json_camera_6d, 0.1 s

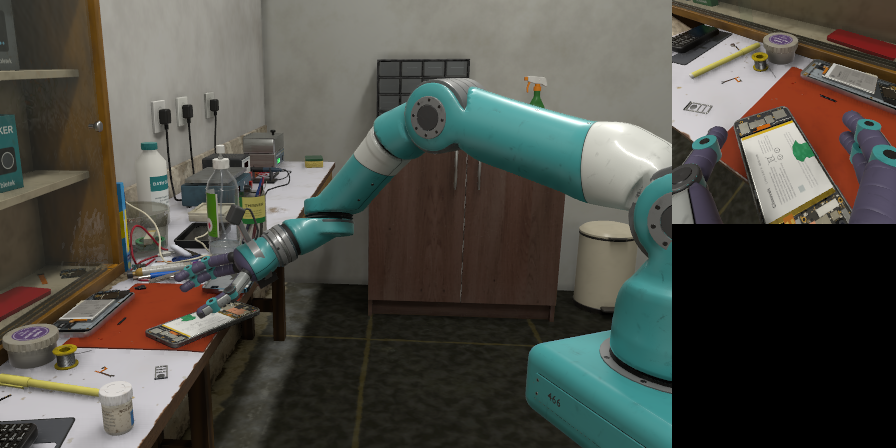R -199 100 896, -83 48 -27, -45 -29 85, 93, tips 0 -54 122, 10 53 124, -10 53 124. Camera 369, -1 -97 -25
{"arm": {"position": [-0.199, 0.100, 0.896], "rotation": [-0.329, -0.825, -0.460, -0.446, -0.294, 0.845], "gripper": 0.093, "thumb": [0.000, -0.054, 0.122], "index": [0.010, 0.053, 0.124], "middle": [-0.010, 0.053, 0.124]}}

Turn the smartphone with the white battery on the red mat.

{"arm": {"position": [-0.202, 0.108, 0.892], "rotation": [-0.360, -0.765, -0.533, -0.545, -0.292, 0.786], "gripper": 0.096, "thumb": [0.000, -0.056, 0.122], "index": [0.010, 0.054, 0.124], "middle": [-0.010, 0.054, 0.124]}}
